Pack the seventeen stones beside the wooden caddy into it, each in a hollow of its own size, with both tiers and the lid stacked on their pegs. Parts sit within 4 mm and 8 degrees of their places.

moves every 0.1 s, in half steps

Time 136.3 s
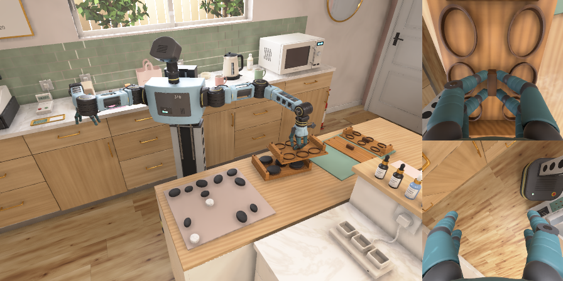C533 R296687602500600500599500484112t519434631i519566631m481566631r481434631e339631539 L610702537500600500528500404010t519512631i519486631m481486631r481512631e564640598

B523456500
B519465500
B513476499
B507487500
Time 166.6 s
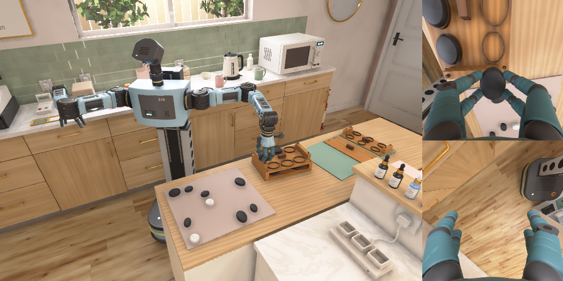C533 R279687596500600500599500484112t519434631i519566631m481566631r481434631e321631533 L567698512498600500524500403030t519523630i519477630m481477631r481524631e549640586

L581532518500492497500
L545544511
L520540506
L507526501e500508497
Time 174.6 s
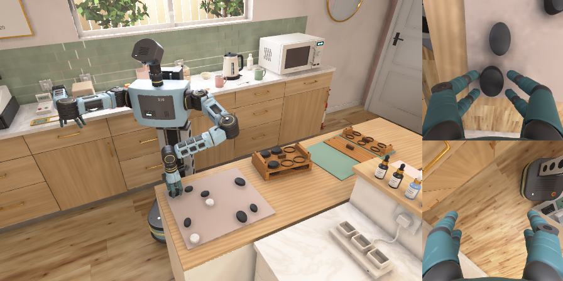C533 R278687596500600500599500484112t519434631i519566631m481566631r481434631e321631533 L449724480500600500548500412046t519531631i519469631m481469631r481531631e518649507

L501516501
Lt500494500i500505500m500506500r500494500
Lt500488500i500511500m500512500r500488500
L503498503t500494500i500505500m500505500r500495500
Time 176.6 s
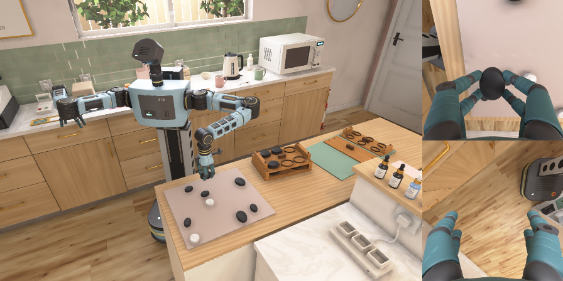C533 R279687596500600500599500484112t519434631i519566631m481566631r481434631e321631533 L492707491499600499543500410030t519523630i519476630m481476631r481523630e547642539

L657476540501506499500
L657474540501506499500e525494640
Re501498499 L657474540501506499500e512500630
L657474540501506499500e502502617
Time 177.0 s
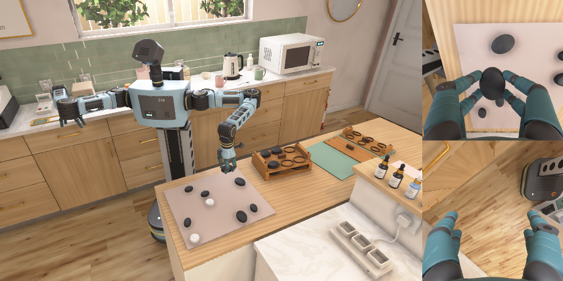C533 R279687596500600500599500484112t519434631i519566631m481566631r481434631e321632533 L518703498499600500539500408030t519523630i519476630m481476631r481523630e552640564

L657474540501506499500e495500602
L657476543501506499500e491498586
L657476540500506497500t499490497i500520493e488502569
L659478541500508497500e489502554
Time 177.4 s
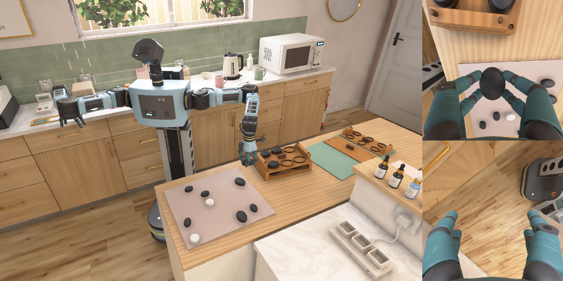C533 R279687596500600500599500484112t519434631i519566631m481566631r481434631e321631533 L544699505499600500536500407030t519523630i519476630m481476631r481523630e550640580

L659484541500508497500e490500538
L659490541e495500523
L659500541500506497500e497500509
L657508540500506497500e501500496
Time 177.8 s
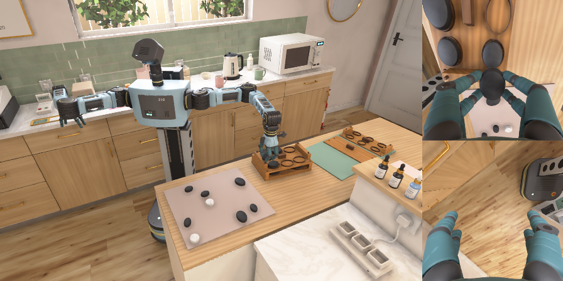C533 R279687596500600500599500484112t519434631i519566631m481566631r481434631e321631533 L571698512499600500532500405031t519523630i519476630m481476631r481523630e549641585

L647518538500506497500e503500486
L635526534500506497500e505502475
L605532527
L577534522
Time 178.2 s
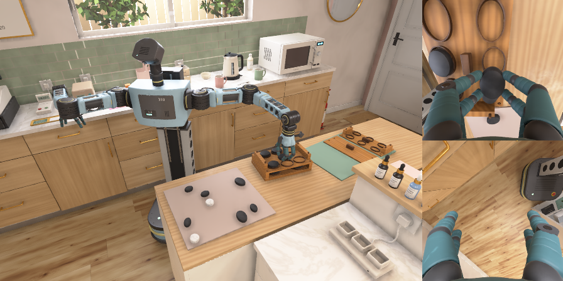C533 R279687596500600500599500484112t519434631i519566631m481566631r481434631e321631533 L592702517498600500529500404030t519523630i519477630m481477630r481523630e550641581

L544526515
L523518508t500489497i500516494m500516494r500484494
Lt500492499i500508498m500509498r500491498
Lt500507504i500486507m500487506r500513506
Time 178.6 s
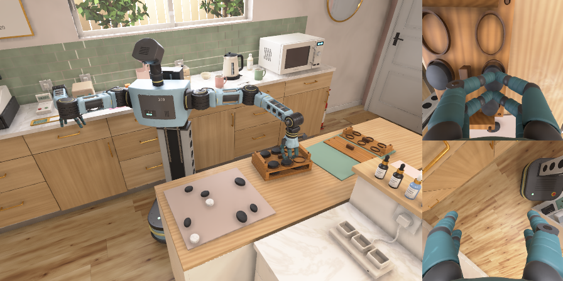C533 R279687596500600500599500484112t519434631i519566631m481566631r481434631e321631533 L596705518499600500529500404000t518510627i519496624m481494626r481507626e551641579

Lr500513506
hold
L497496500t500509501i500488502m500489502r500511502
L489488500t500513501i500485501m500486501r500514501
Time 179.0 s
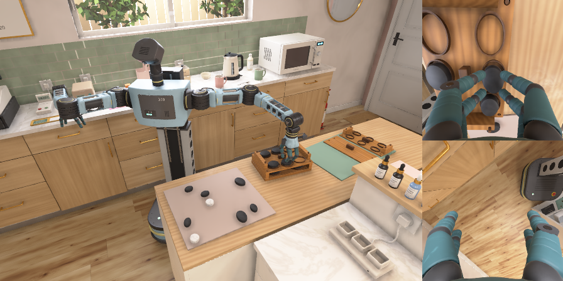C533 R279687596500600500599500484112t519434631i519566631m481566631r481434631e321631533 L596705518500600500529500404027t518522631i519479631m481479631r481521631e550641579

L473478496r500512500
L441470489500498500500m500492500
L408466479500496500500
L375468473501494501500e492496528
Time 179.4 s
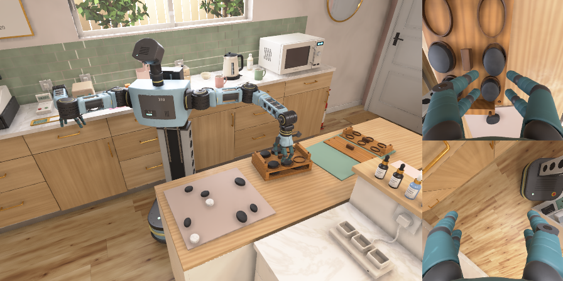C533 R279687596500600500599500484112t519434631i519566631m481566631r481434631e321631533 L586700516501600500530500405045t518530631i519469631m481469631r481531631e550640582

L355474467500494503500e494500520
L346484466500494503500e497504511
L344494464500494503500e501500496
L343506466500494503500e504500482
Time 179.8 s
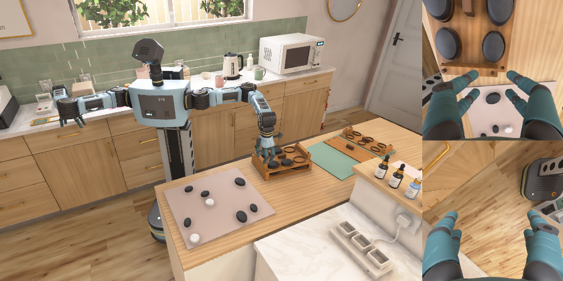C533 R279687596500600500599500484112t519434631i519566631m481566631r481434631e321631533 L560698509501600500534500406046t518531631i519469631m481469631r481531631e549640585

L343514466500494503500e508500469
L343520466500494503500e507502453
L343524466500494503500e509502436
L343526466500494503500e511502421
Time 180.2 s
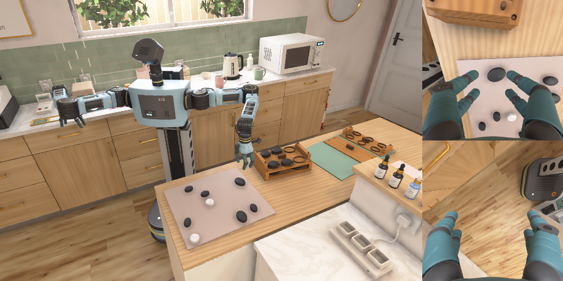C533 R279687596500600500599500484112t519434631i519566631m481566631r481434631e321631533 L534701502501600500537500407046t518531631i519469631m481469631r481531631e551640578

L343526466500494503500e508502404
L343526466500494503500
L344526467500494503500
L344528467500494503500
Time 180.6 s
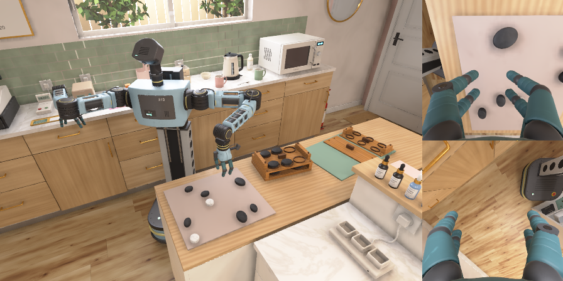C533 R279687596500600500599500484112t519434631i519566631m481566631r481434631e321631533 L507706496501600500541500409046t518531631i519469631m481469631r481531631e552640560

L343526466500494503500
L343526466500494503500
L343526466499494501500e431510351
L343528466499494501500
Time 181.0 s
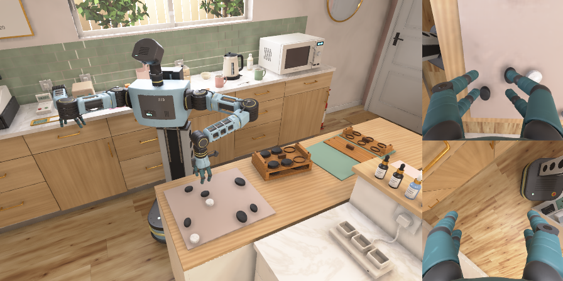C533 R279687596500600500599500484112t519434631i519566631m481566631r481434631e321631533 L481711489501600501544500410046t518531631i519469631m481469631r481531631e544642534

L346526466497494503500
L354524469
L367522473499496501500
L392518478499496501500
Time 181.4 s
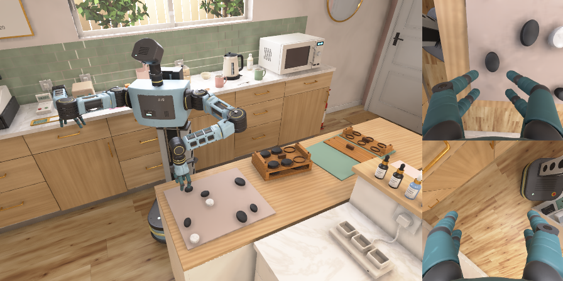C533 R278687596500600500599500484112t519434631i519566631m481566631r481434631e321631533 L457715483501600501546500411046t518531631i519469631m481469631r481531631e528645513

L418512484
L450508490
L476504496
hold
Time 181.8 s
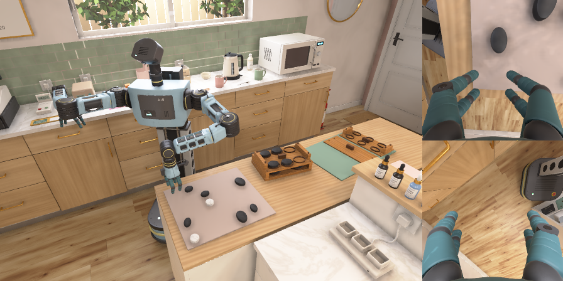C533 R278687596500600500599500484112t519434631i519566631m481566631r481434631e321631533 L448716481501600500547500412046t518531631i519469631m481469631r481531631e519647507

L500500500499498501500
hold
hold
hold
L514496506t500502500i500498500m500498500r500502500
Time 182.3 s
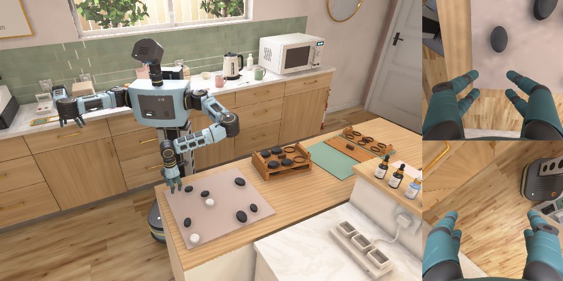C533 R278687596500600500599500484112t519434631i519566631m481566631r481434631e321631533 L448716481500600500548500412046t518531631i519469631m481469631r481531631e519647507

L533494510500502500500e527490515
L565488516e555484535
L596484522501504501500e577480556
L623478529501506501500
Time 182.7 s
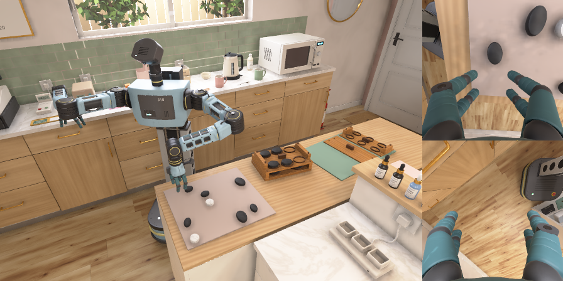C533 R278687596500600500599500484112t519434631i519566631m481566631r481434631e321631533 L457715483500600500547500412049t518532631i519467631m481467631r481533631e527645512

L642476533500506500500
L652474537501506499500
L654474537501506499500
L654474537501506499500
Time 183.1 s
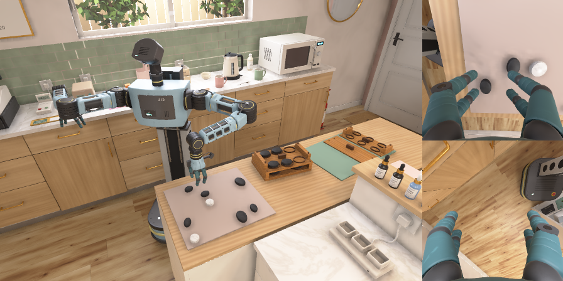C533 R279687596500600500599500484112t519434631i519566631m481566631r481434631e321631533 L481711489499600499544500410049t518532631i519467631m481467631r481533631e544642532

L654474537501508499500
L654472537
L656472538501506499500
L656472538501506499500e514496626
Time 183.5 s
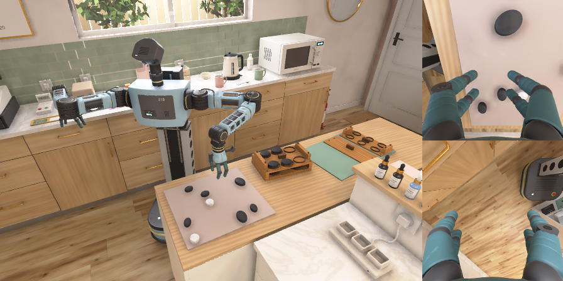C533 R279687596500600500599500484112t519434631i519566631m481566631r481434631e321631533 L507706495499600500540500409049t518532631i519467631m481467631r481533631e551640557

L656474538501508499500e504498613
L656474536e495502599
L656474536500506497500e488502584
L656474536500506497500e489502568
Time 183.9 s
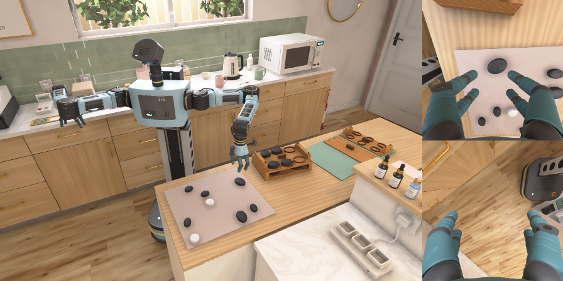C533 R279687596500600500599500484112t519434631i519566631m481566631r481434631e321631533 L534702501499600500537500407049t518532631i519467631m481467631r481533631e551640576

L656476538500506497500e491498555
L656482538501506499500e492500537
L657490540501506499500e495500523
L657496537500508497500e497502509
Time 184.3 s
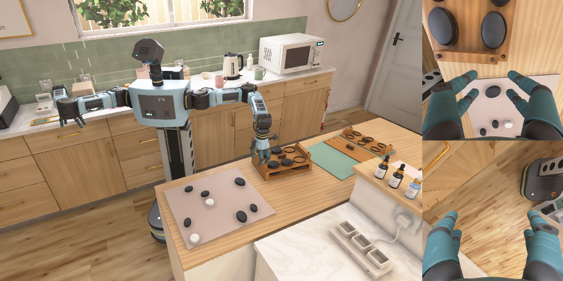C533 R279687596500600500599500484112t519434631i519566631m481566631r481434631e321631533 L560699508498600500533500406049t518532631i519467631m481467631r481533631e549640583

L656502538500508497500e501500496
L647510536e504498484
L633516533500504497500e505502475
L609516526500504497500
